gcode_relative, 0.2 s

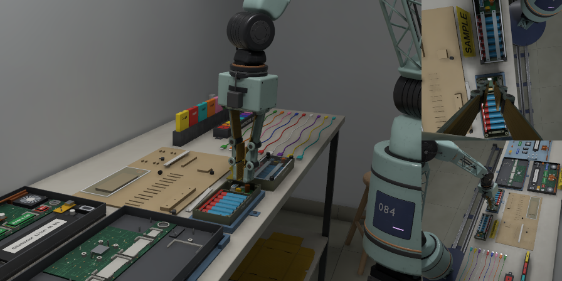R 610 -142 890, 0 -1 -100, -22 98 -1, 17. Base. Camera 1403 696 1299, -61 -74 -28, -78 63 2

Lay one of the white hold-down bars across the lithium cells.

G91 G1 X-2.8 Y-43.3 Z1.6 A0.1 B0.0 C2.1 S16.7
